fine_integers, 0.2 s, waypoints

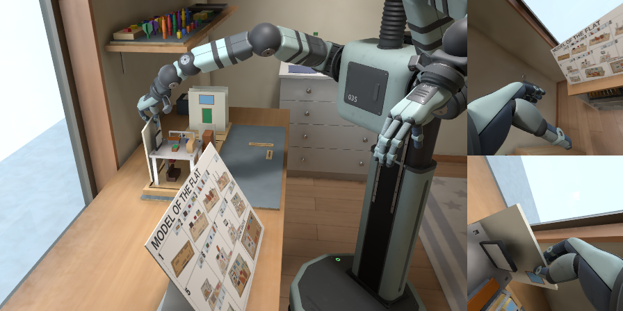R 620 -435 981, -27 -32 -91, 80 -61 -2, 2, tips 13 31 104, 21 45 106, 6 46 105, -9 36 47. L 434 357 1160, 0 0 -100, -100 0 0, 81, tips 13 10 103, 18 -89 104, 3 -89 105, -11 -90 102. Base. Camera 976 731 1458, -44 -77 -46, -87 50 -1
62036,-43483,98146,26074,13003,-5856,154,1310,3134,10444,2073,4508,10573,587,4587,10522,-911,3596,4651,43401,35736,115993,22201,-22205,-22,8060,1262,1028,10332,1774,-8899,10427,335,-8948,10526,-1055,-9014,10209,0,0,0

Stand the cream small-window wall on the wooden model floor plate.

61820,-43487,97802,26458,12158,-5905,21,1520,4334,10038,1880,3829,10310,438,3931,10225,-863,3551,4685,43395,35777,115981,22206,-22210,-8,8060,1261,1028,10332,1774,-8899,10427,335,-8948,10526,-1055,-9013,10208,11,1,0
